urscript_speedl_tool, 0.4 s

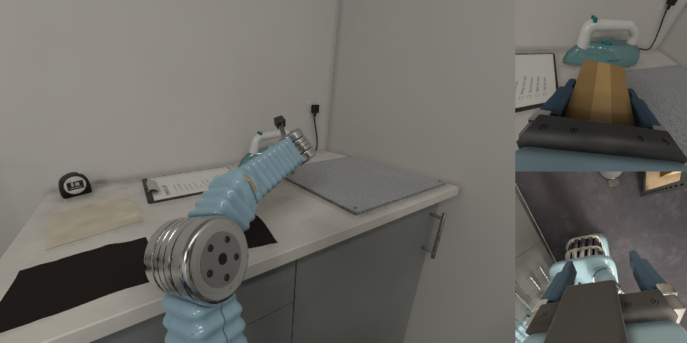R 494 270 -52, 0 100 0, 48 0 -87, 94. L 67 192 723, -7 35 94, 100 0 8, 82. Camera 1184, 0 31 95, 100 0 0

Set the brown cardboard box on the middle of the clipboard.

speedl(in_tool([0.000, 0.000, 0.000, 0.00, 0.00, 0.00]), a=5) # right
rq_move(0) # right
speedl(in_tool([0.020, -0.230, 0.060, 0.25, 0.01, -0.09]), a=5) # left
rq_move(76) # left
